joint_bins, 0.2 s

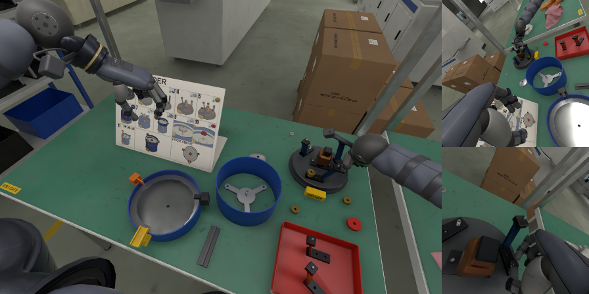R joints 71 36 -89 80 39 -67 79, 662 -227 874, 0 0 -100, 93 -38 0, 5, tips 18 32 107, 18 59 108, 6 45 64, -10 42 57, -22 41 52. L joints 70 86 -51 116 113 -74 -25, 422 327 1132, 0 0 -100, -57 82 0, 36, tips 15 -21 124, 24 -72 125, 7 -72 125, -10 -40 66, -21 -39 60. Torso joints 730. Base. Head 20 48. Camera 124 27 1440, 63 23 -74, 34 -94 0

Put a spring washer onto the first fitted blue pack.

127 127 128 127 127 129 128 0 128 128 128 128 128 128 128 128 128 128 128 128 128 128 128 128 128 128 128 128 128 128 98 128 128 128 128 128 128 128 128 128 128 128 128 128 128 128 128 128 128 128 128 128
